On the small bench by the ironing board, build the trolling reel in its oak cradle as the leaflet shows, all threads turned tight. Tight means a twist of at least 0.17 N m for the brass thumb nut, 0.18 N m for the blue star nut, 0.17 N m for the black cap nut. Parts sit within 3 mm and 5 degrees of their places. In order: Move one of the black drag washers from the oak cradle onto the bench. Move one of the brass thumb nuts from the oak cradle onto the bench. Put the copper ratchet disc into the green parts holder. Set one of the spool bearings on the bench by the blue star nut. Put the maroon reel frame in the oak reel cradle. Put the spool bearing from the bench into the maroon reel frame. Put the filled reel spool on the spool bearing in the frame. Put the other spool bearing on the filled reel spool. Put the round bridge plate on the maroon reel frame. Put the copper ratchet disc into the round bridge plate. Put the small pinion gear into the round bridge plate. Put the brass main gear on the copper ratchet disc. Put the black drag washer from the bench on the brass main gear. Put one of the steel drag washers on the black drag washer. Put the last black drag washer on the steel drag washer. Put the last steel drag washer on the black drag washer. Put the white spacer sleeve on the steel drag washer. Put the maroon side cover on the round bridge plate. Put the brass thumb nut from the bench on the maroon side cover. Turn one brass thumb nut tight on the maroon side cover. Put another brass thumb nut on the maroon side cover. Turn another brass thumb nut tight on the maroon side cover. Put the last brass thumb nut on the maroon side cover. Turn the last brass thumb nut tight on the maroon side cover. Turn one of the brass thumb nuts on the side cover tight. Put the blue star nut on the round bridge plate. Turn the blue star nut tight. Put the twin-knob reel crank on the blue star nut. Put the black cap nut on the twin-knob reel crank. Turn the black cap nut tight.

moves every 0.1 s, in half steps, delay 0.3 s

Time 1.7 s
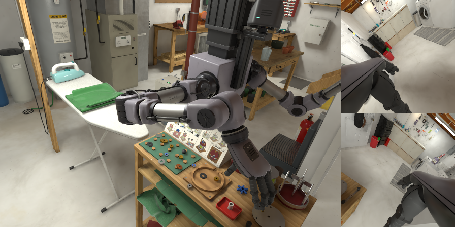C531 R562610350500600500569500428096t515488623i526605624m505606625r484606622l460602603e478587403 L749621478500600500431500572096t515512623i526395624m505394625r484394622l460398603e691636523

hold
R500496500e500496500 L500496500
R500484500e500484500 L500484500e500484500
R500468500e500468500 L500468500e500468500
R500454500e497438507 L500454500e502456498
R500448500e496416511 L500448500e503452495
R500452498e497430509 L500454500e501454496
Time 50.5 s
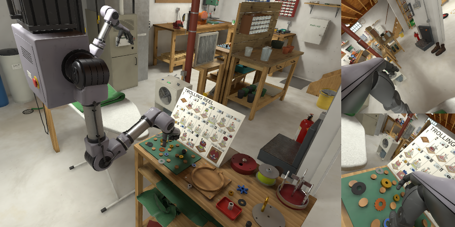C531 R513686487498600500543501590035t515513613i524583619m505543574r489540566l473538559e442656420 L430595637500600500427500431096t515512623i526395624m505394625r484394622l460398603e385610579

R524496500500530498500i499494500
R518498499500520498500i500495500
R508500501500510498500
hold
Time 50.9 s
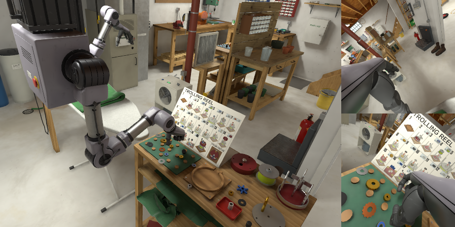C531 R520684487499600500566500575017t515525609i523571610m505543574r489540566l473538559e441656424 L430595637500600500427500431096t515512623i526395624m505394625r484394622l460398603e385610579

hold
Rt500500499i500497499m500500499r500500499
Rt500500499i500499500m500501500r500499500 B500499500
Rt500499500m500500501r500500501 B501490500
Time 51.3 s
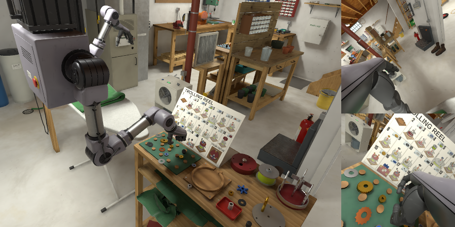C531 R522684487500600500573500568014t516525609i523566610m505543574r489540566l473538559e440656426 L430595637500600500427500431096t515512623i526395624m505394625r484394622l460398603e385610579

Rt500502500i500498499m500500499r500500499l500500499 B501476500
Rt500502501i500501500m500499500r500501500l500500501 B501460500
R503498495 B501448500
Rm500500501r500500501l500500501 B502443500
B502443500
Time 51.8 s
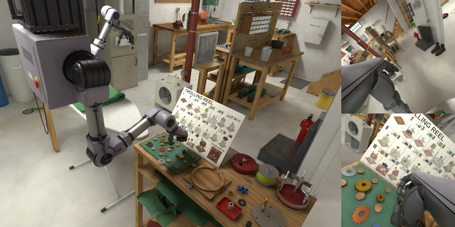C531 R525684484500600500573500569014t516525608i522564609m505544574r489540566l473538559e443656424 L433595635500600500427500431096t515512623i526395624m505394625r484394622l460398603e388609577

B502449500
B501459500
B501474501
hold
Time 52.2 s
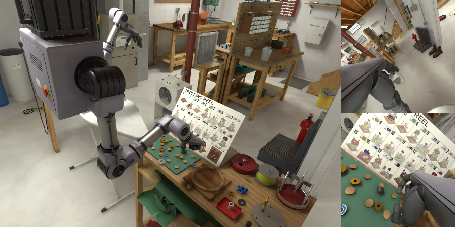C531 R541684468500600500573500569012t516527609i523565609m505543574r489540566l473538560e459656407 L449595618500600500427500431096t515512623i526395624m505394625r484394622l460398603e404610561

hold
hold
hold
hold
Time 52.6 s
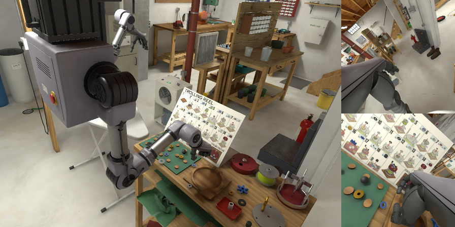C531 R550684459500600500573500569012t516527609i523565609m505543575r489540566l473538560e468656399 L458595610500600500427500431096t515512623i526395624m505394625r484394622l460398603e413610552

R498516500500502500500i500501500
R496534503500506500500t500499500
R494548503500508500500
R494552503500510500500
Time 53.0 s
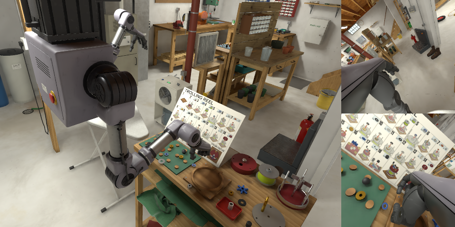C531 R549684460500600500573500569012t516527609i523565609m505543575r489540566l473538560e467656399 L457595610500600500427500431096t515512623i526395624m505394625r484394622l460398603e412610553

R494552503500510500500
R494548503
R498534502500504500500
R500524500
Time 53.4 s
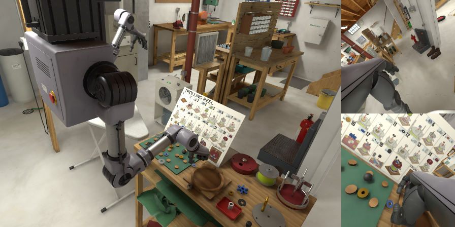C531 R549693460500600500576500565013t516527609i523566609m505543575r489540566l473538560e464656400 L457595610500600500427500431096t515512623i526395624m505394625r484394622l460398603e412610552

R500512500
hold
hold
Rt500502500i500498500
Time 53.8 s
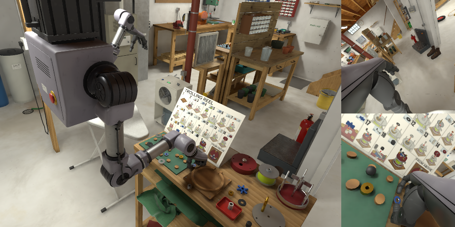C531 R548700461500600500578500562013t516526609i523566609m505543575r489540566l473538560e463656400 L457595610500600500427500431096t515512623i526395624m505394625r484394622l460398603e412610552

Rt500506500i500495500
hold
Rt500504500i500495500
Rt500498499i500499499
Rt500500498i500497498m500500498r500500499l500500499
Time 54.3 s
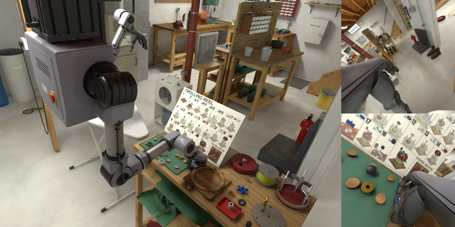C531 R548701461500600500578500562011t516528609i522564609m505543575r489540566l473538560e463656400 L457595610500600500427500431096t515512623i526395624m505394625r484394622l460398603e412610552

Rt501504497i500495497m500500497r500500497l500500497
Rt501506498m500500497
Rt501507498i500494498m500500497r500500497
Rm500500497r500500497l500500498
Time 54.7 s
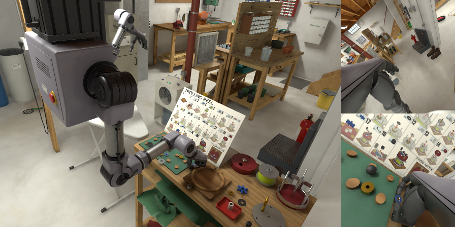C531 R548701461500600500578500562008t515529608i522562609m505544574r489540566l473538560e463656400 L457595610500600500427500431096t515512623i526395624m505394625r484394622l460398603e412610552

Rm500500497l500500498
Rm500500497r500500497l500500498
Rm500500497r500500497l500500498
R500496500
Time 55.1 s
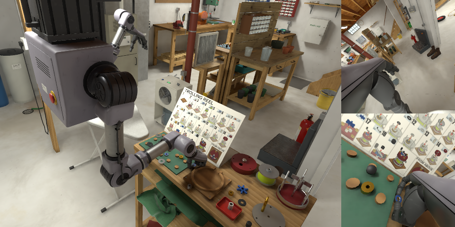C531 R548701461500600500578500562006t515531608i522561609m505544570r489540562l473538557e463656400 L457595610500600500427500431096t515512623i526395624m505394625r484394622l460398603e412610552

R500478500m500500497r500501497l500501498
R504460497
R526452487500496500500
R552456473500490500500m500501498r500501499l500501498
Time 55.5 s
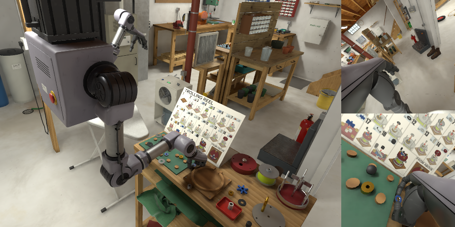C531 R548701461500600500578500562006t515531608i522561609m505544567r489540559l473538554e463656400 L457595610500600500427500431096t515512623i526395624m505394625r484394622l460398603e412610552

R580470458500486500500
R595488449500482500500
R600496446500482500500
R600496446500482500500
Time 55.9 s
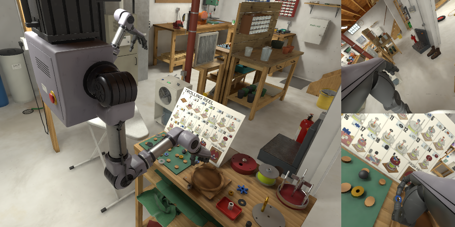C531 R553692458500600500577500564006t515531608i522561609m505544564r488541557l473539553e469656397 L457595610500600500427500431096t515512623i526395624m505394625r484394622l460398603e412610552

R604496446500482500500
R602498446502482500500
R600498446502482500500
R602496444500482500500
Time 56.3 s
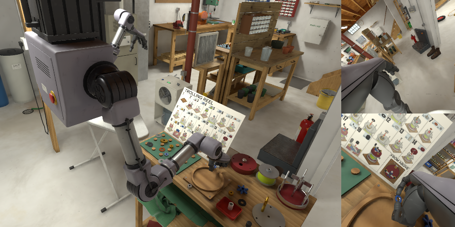C531 R573691447500600499567501574007t515531608i522561609m505545563r488542556l472539551e493650381 L457595610500600500427500431096t515512623i526395624m505394625r484394622l460398603e412609552

R600496446500484500500
R602498446500484498500
R600500446500482498500
R589504452500484500500
